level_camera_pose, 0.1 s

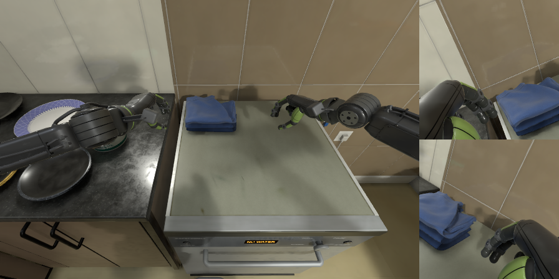R 229 402 478, -37 90 21, -23 -31 92, 34, tips 15 22 124, 24 71 126, 6 71 126, -10 40 66, -21 40 60. L -134 354 427, 34 85 40, 1 42 -91, 34, tips 15 -23 124, 24 -71 125, 6 -71 125, -10 -40 66, -21 -39 59. Base. Head 0 46. Camera 528, 0 72 69, 100 0 0
R557600369463590521477469592034t500500500i500500500m500500500r500500500l500500500 L467588357534585540501542409034t500500500i500500500m500500500r500500500l500500500 B500500500 E500500

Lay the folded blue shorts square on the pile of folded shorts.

R560600368463591520476470592034t500499500m500501500 L466587355534585539501542409033r500500501
